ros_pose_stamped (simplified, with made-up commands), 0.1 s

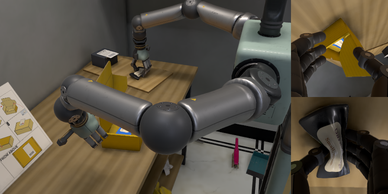R 658 -411 30, -2 0 -100, -99 11 2, 26, tips 0 -26 145, 23 18 147, 0 18 147, -23 18 147. L 557 305 172, 11 -57 -82, 85 -37 38, 45, tips 0 32 145, 23 -30 147, 0 -30 147, -23 -30 147. Base. Camera 108 959 799, 30 -79 -54, -94 -35 -2
right_pose: {position: {x: 0.6579, y: -0.4108, z: 0.0302}, orientation: {x: 0.668, y: -0.744, z: -0.007, w: 0.007}}
right_gripper: {position: 0.0258}
right_thumb: {thumb_x: 0.0000, thumb_y: -0.0256, thumb_z: 0.1449}
right_index: {index_x: 0.0230, index_y: 0.0176, index_z: 0.1473}
right_middle: {middle_x: 0.0000, middle_y: 0.0179, middle_z: 0.1473}
right_ring: {ring_x: -0.0230, ring_y: 0.0178, ring_z: 0.1472}
left_pose: {position: {x: 0.5574, y: 0.3049, z: 0.1715}, orientation: {x: 0.822, y: 0.483, z: -0.099, w: 0.287}}
left_gripper: {position: 0.0445}
left_thumb: {thumb_x: 0.0000, thumb_y: 0.0322, thumb_z: 0.1449}
left_index: {index_x: 0.0230, index_y: -0.0302, index_z: 0.1467}
left_middle: {middle_x: 0.0000, middle_y: -0.0300, middle_z: 0.1470}
left_ring: {ring_x: -0.0230, ring_y: -0.0303, ring_z: 0.1469}
base: {forward: 0.0000, left: 0.0000, turn_left: 0.000}

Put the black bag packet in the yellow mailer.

right_pose: {position: {x: 0.6577, y: -0.4113, z: 0.0341}, orientation: {x: 0.668, y: -0.744, z: -0.004, w: 0.005}}
right_gripper: {position: 0.0131}
right_thumb: {thumb_x: 0.0000, thumb_y: -0.0245, thumb_z: 0.1451}
right_index: {index_x: 0.0230, index_y: 0.0146, index_z: 0.1463}
right_middle: {middle_x: 0.0000, middle_y: 0.0155, middle_z: 0.1468}
right_ring: {ring_x: -0.0230, ring_y: 0.0145, ring_z: 0.1458}
left_pose: {position: {x: 0.5582, y: 0.3045, z: 0.1713}, orientation: {x: 0.822, y: 0.483, z: -0.099, w: 0.286}}
left_thumb: {thumb_x: 0.0000, thumb_y: 0.0323, thumb_z: 0.1448}
left_index: {index_x: 0.0230, index_y: -0.0297, index_z: 0.1469}
left_middle: {middle_x: 0.0000, middle_y: -0.0296, middle_z: 0.1469}
left_ring: {ring_x: -0.0230, ring_y: -0.0304, ring_z: 0.1469}
